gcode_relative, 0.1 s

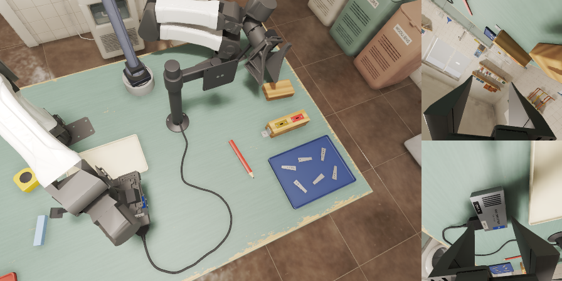R 364 -233 60, 5 22 -97, -96 27 1, 75. L 264 320 113, 98 -11 -16, 3 90 -44, 75. Camera 537 -127 742, -29 27 -92, 55 83 8

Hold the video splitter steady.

T1 G91 G1 X0.5 Y2.7 Z-6.4 A0.3 B-0.6 C0.2 S75.0
